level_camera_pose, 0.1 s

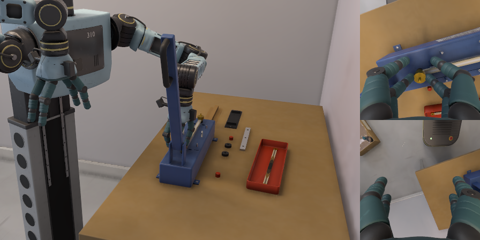R -270 336 854, 0 100 0, 57 0 82, 112, tips 19 -66 131, 19 66 131, -19 66 131, -19 -66 131. L 11 539 1120, -6 100 3, 52 0 85, 35, tips 19 26 131, 19 -26 131, -19 -18 132, -19 18 132. Base. Camera 640, 1 38 92, 100 -3 0
R433584463500600500557500582112t500500500i500500500m500500500r500500500 L503635530494600503552500585035t500500500i500500500m500500500r500500500 B500500500

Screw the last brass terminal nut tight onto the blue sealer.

L505635532497600506591500541035m500517494r500483493
